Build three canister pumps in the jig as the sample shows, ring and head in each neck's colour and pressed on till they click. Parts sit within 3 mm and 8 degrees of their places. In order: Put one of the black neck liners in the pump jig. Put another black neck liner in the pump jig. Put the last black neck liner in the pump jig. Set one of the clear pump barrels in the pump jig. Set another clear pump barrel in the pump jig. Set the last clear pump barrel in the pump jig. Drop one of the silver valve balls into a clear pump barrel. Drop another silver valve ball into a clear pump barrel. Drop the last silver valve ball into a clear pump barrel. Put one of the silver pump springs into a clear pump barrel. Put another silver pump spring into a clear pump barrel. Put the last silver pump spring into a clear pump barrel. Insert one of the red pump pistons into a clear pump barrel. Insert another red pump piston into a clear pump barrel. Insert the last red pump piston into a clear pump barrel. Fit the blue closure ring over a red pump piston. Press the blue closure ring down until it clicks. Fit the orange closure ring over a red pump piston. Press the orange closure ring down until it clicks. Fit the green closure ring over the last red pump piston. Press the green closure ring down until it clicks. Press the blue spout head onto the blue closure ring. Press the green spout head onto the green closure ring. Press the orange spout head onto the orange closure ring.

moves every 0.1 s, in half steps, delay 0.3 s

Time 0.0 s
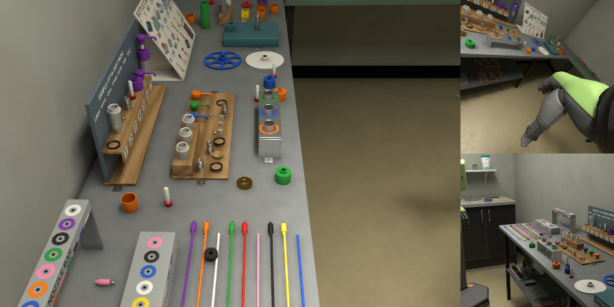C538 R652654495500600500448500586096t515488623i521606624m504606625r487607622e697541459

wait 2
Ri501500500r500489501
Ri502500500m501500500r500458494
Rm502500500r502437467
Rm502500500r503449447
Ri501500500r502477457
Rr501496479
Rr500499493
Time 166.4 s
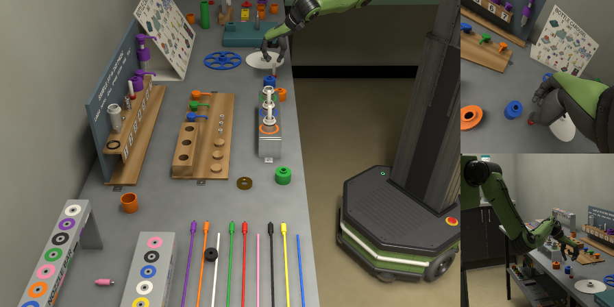C538 R535688632500600500408500539021t515529624i524565625m507565625r490540566e615643672

hold
R499500498500500500500
R499502498500498500500
R501518497500490500500
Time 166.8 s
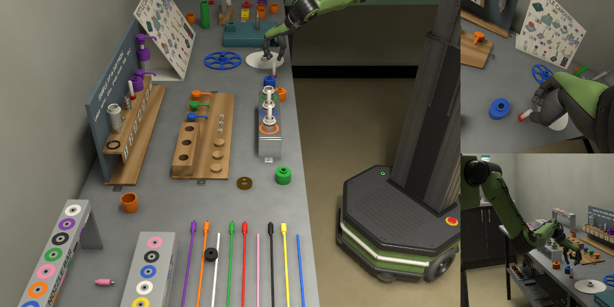C538 R536690639500600500414500552021t515529624i524565625m507565625r490540566e615641675

R505532498500482500500
R505534498500482500500
R502526499500486500500
R500516500500492500500
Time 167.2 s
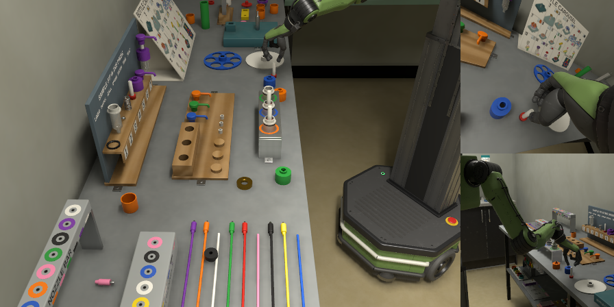C538 R536692639500600500412500548021t515529624i524565625m507565625r490540566e616641675

hold
hold
Rt500504500i500497500m500496500
Rt500505500i500496500m500495500
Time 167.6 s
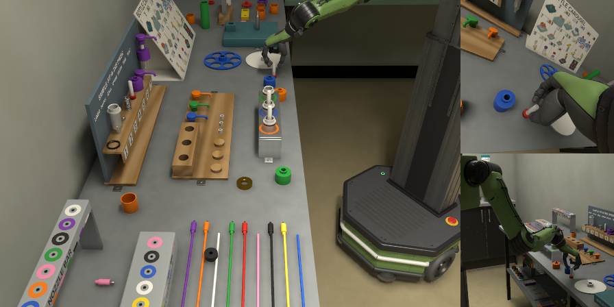C538 R537697639500600500409500540021t515529624i524565625m507565625r490540566e618642675

hold
Rt500504500i500496500m500495500
Rt500504500i500496500m500495500
Rt500504500i500496500m500495500
Rt500502500i500496500
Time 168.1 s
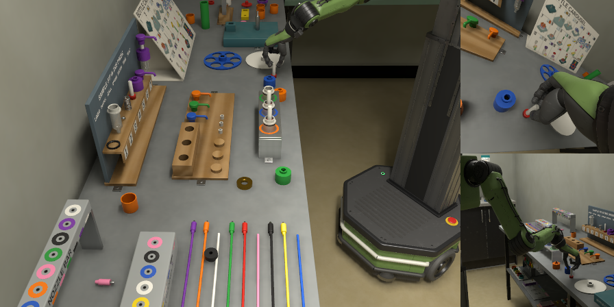C538 R537697639500600500408500540013t515533624i524562625m507560625r490540566e618642675

Rt500499500i500496501m499500500
Ri500496500
Ri500494500
Rt500506499i499498499m500496499
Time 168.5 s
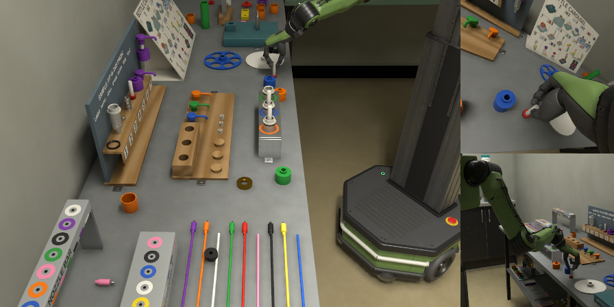C538 R537697639500600500408500540007t515535625i524557625m507557626r490540566e618642675

Rt501511497i499498498m500494498r500500498
Rt501508498i499500499m500497499r500500497
Rt501507498i499498499m500497498
Rt500508498i499497499m500496498r500500497
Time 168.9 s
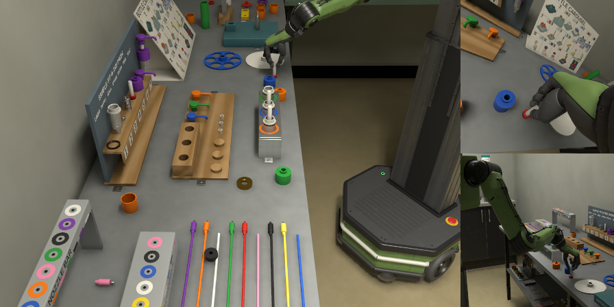C538 R537697639500600500408500540006t515534625i524553626m506557626r490540566e618642675

Rm500495498r500500497
Ri499496498
R501496497r500500497
R498474490500504500500
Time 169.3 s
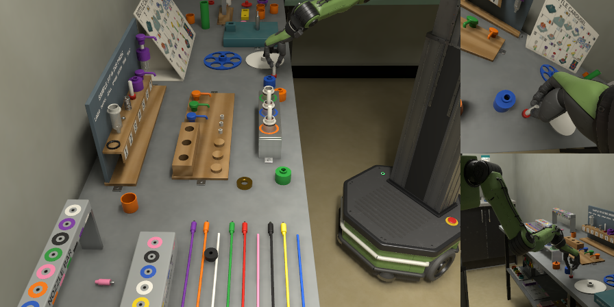C538 R537697639500600500408500540004t516536624i523555626m506556625r490540562e618642675

R496452476500506500500
R491440449500496500500r500501498
R488442424500478500500
R486448410500466500500
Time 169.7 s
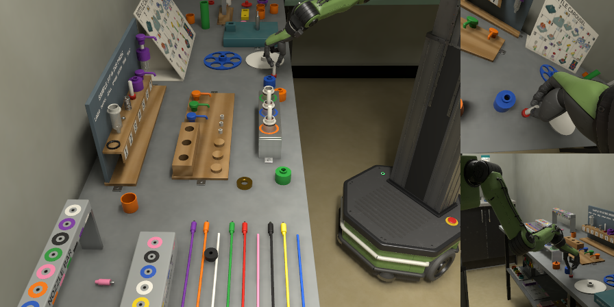C538 R537695638500600500409500541004t516536625i523555625m506556626r490540559e618642675

R487456407500464500500i500497499r500502499
R486462405500464500500
R485462402500462500500
R486460399500462500500
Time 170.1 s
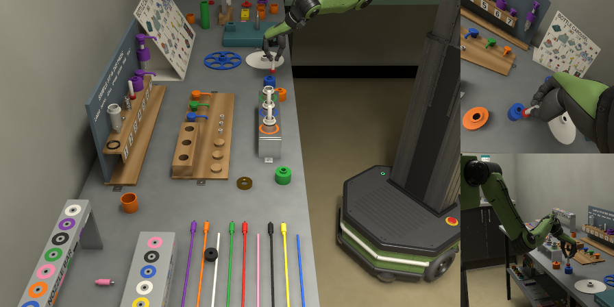C538 R534683625500600500405500530004t516536625i523555625m506556626r490541557e614645667

R485458397500464500500
R486458395500464500500
R484460395500464500500
R484460395500464500500
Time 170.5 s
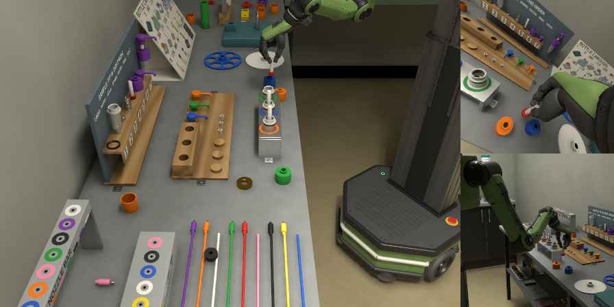C538 R531675605500600500400500504004t516537625i524554625m506556626r490543556e610650651

R486464399498466501500
R489482415498472501500
R492500438498480501500m499494497
R496506467500490500500
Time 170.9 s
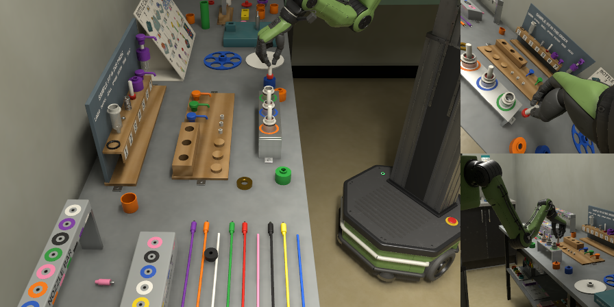C538 R528667584500600500402500479004t516537625i524554625m506556626r490543556e604650631

R500502489500496500500
hold
hold
hold
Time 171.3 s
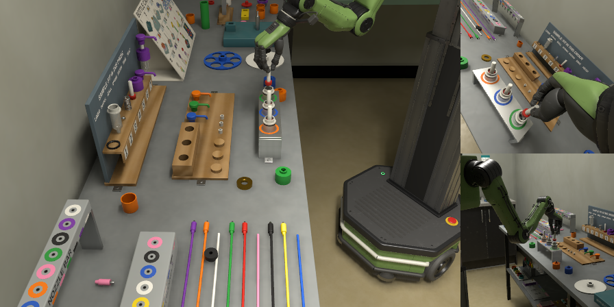C538 R526665571500600500407500464003t516537625i524554625m506556625r490543556e602648619

R503506497503494501500
R505512496505488502500
R504520498505490502500
R503524501
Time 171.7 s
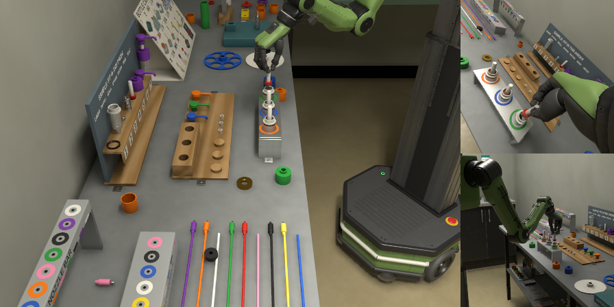C538 R526665571500600500407500464003t516537625i524554625m506556625r490543556e602648619

R500526500t499508497i499498499
R500526500
R500528500i499498500
R503530501t499509497m500494497
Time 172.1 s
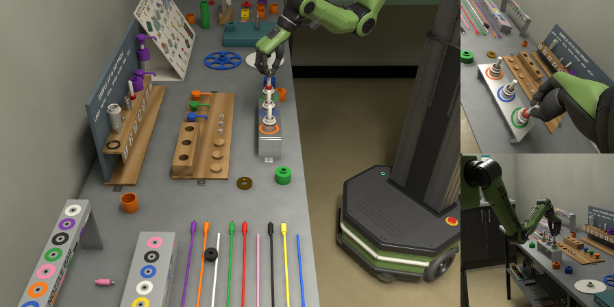C538 R527669571499600503409500458003t516537625i524554625m506556625r490543556e603649619

R500522500502498499500t499510497i499497499
R500514500t499511497m500493497
hold
hold
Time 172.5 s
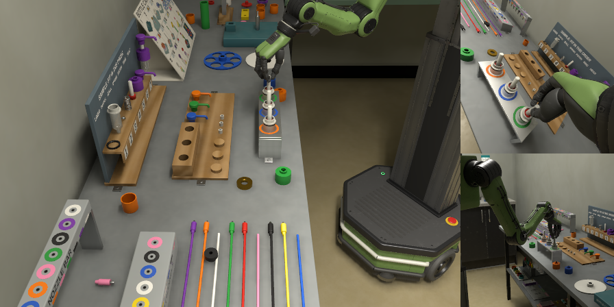C538 R527672570498600503409500458003t516537624i524554625m505555625r490543556e605649620

hold
hold
hold
R501504502t499508497m500494497
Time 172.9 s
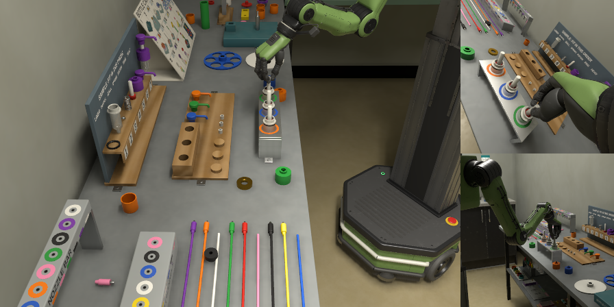C538 R526673570498600503410500457002t515538624i523554625m506556625r490543556e605650620

Rt500503499i500499500m500498499
Rt500499500i500501500m500501500
R500502500t500498500i500502500m500502500
Rt500497500i500504500m500503500
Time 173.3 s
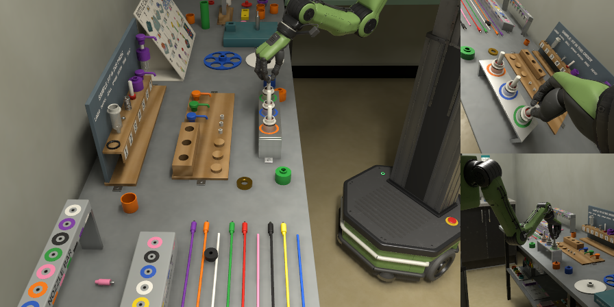C538 R527673570498600503410500457003t515537624i523554625m506556625r490543556e605650620

Rt500496500i500505500m500504500
Rt500495500i500507500m500506500r500498504
Ri500505500r500497506
Rm501503500r500497507
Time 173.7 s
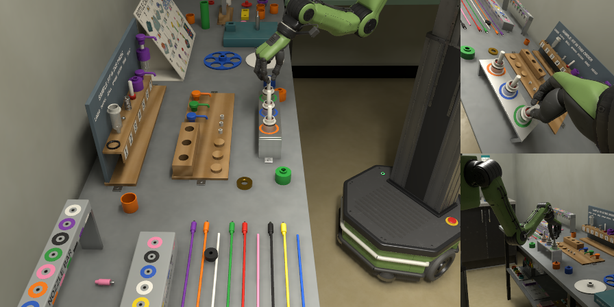C538 R527674570499600503410500457008t515535624i524557625m506558625r490543556e605650620

Rr500499506
hold
hold
R500496500
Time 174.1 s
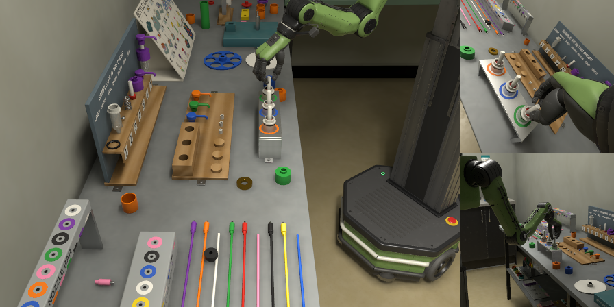C538 R527674570499600503410500457018t515530624i524563625m506563625r490540562e605650620

R500482500500502500500r500500501
R500470500
R500476500
hold
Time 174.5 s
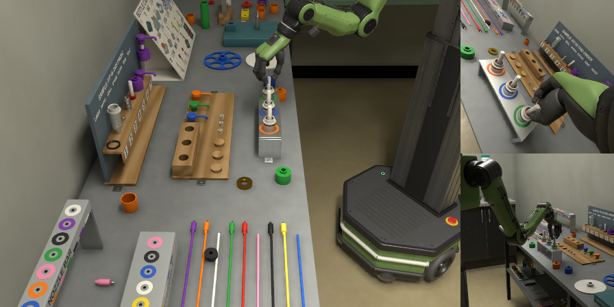C538 R527673570499600503410500457018t515530624i524563625m506564625r490540565e605650620

hold
hold
R502492523500510500500t500491500i500509500m500509500
R504488549499520498500t500483500i500517500m500517500
R508506577497528499500i500516500
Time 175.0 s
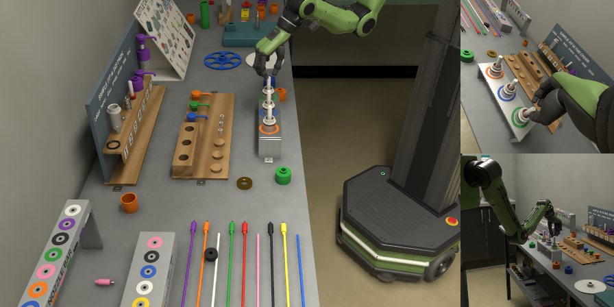C538 R527669571499600503409500458018t515530624i524563625m507564625r490540566e604649620

R508532597498534501500
R510552607498538501500
R508554606498538501500
R509556603499536498500
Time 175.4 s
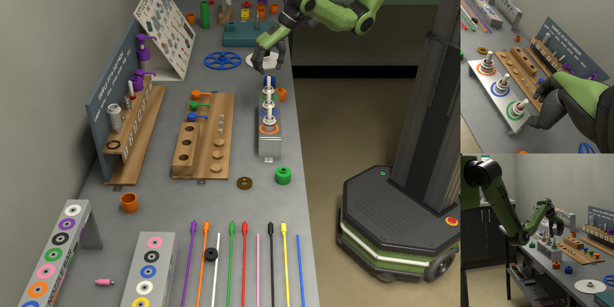C538 R527669579499600502405500469046t515517624i524578625m507578625r490540566e604650626

R508556602500536500500
R509558603498534501500
R507558600498532501500
R506556578498522501500
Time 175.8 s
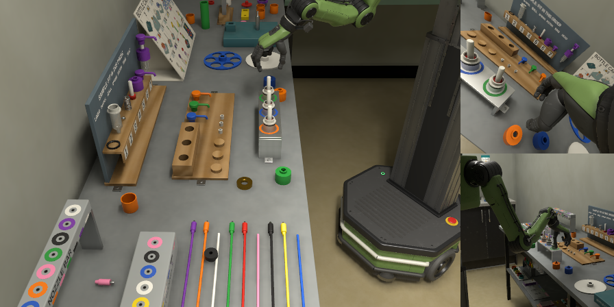C538 R529678598500600501400500492052t515513624i524581625m507581625r490540566e610651646

R504548553500512500500
R503530527
R500510509
R500500500500500500500
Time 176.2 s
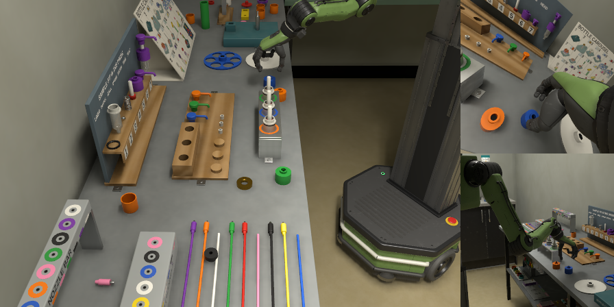C538 R531690618500600500401500515053t515513624i524581625m507581625r490540566e614648661

hold
R500502500
R502520499500496500500
R502536499500490500500
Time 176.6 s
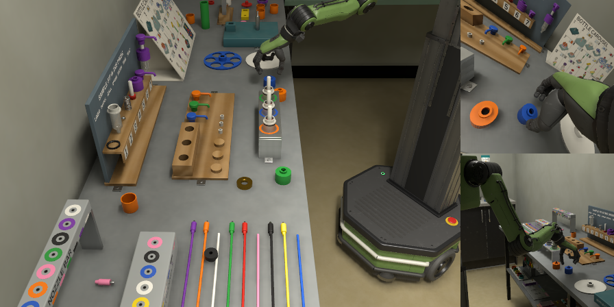C538 R531695623500600500402500518053t515513624i524581625m507581625r490540566e616647664

R502540499500490500500
R500530500500492500500
R502516499
hold
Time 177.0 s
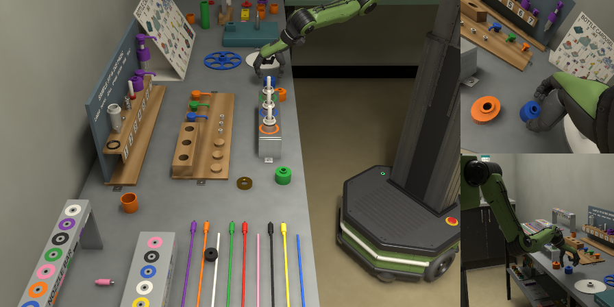C538 R531700623500600500401500514053t515513624i524581625m507581625r490540566e617648663

R500500500
Rt500505500i500496500m500496500
Rt500506500i500495500m500495500
Ri500495500m500495500
Rt500504500i500495500m500495500
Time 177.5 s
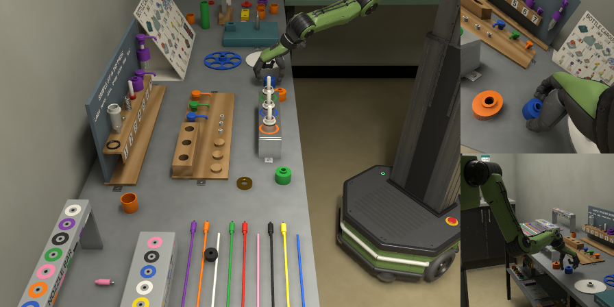C538 R532703623500600500401500512053t515513624i524581625m507581625r490540566e617648662

Rt500504500i500495500m500495500
Rt499500500i500495500m500498500
Ri500501500
Rt500507499i500498500m500497499r500500499
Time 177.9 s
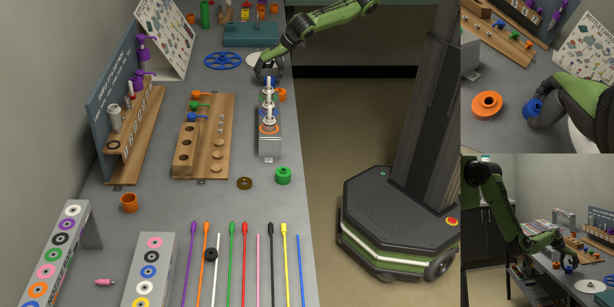C538 R531703623500600500401500512042t516519624i524575625m506575625r490540566e617648662

Rt501515497i499496499m500494498r500500497
Rt502519496i499492498m500492497
Rt501517497r500500497
Ri499491499m499491498r500500497
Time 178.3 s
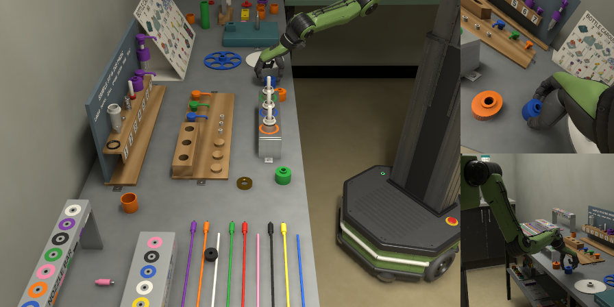C538 R531703623500600500401500512041t515518624i524573625m506574625r490540566e617648662

Ri499491499r500500497
Rr500500497
Rt501517496r500500497
R502494499
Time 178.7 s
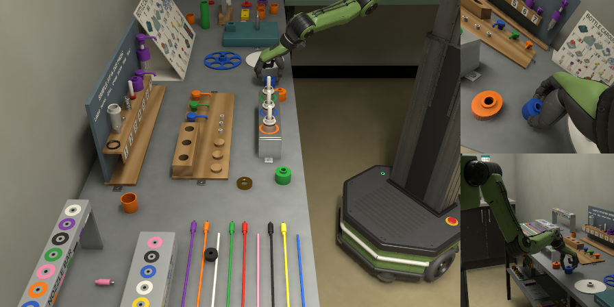C538 R531703623500600500401500512037t515521624i523572625m506573625r490540562e617648662

R501470497500506500500r500501498
R499438492500512500500
R497412477500510500500
R495400459r500501499
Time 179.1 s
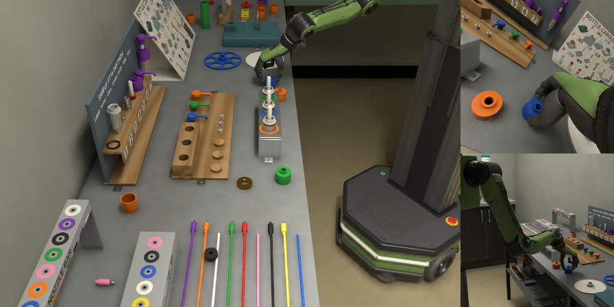C538 R531703623500600500401500512037t515520624i523572626m506573625r490540559e617648663

R494404437500494500500
R493416420500482500500
R493432405500470500500r500501499
R491442397500464500500
